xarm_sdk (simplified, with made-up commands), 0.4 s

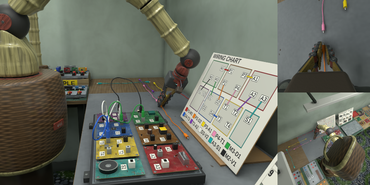R 544 361 825, -45 35 -82, 86 41 -30, 12. Base. Camera 711 -701 1160, -25 93 -26, 96 26 1
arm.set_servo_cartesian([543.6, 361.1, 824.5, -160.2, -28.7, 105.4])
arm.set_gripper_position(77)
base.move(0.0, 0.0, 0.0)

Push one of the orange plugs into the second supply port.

arm.set_servo_cartesian([542.7, 361.5, 826.8, -160.0, -28.6, 105.3])
arm.set_gripper_position(48)
base.move(0.0, -0.1, 0.0)
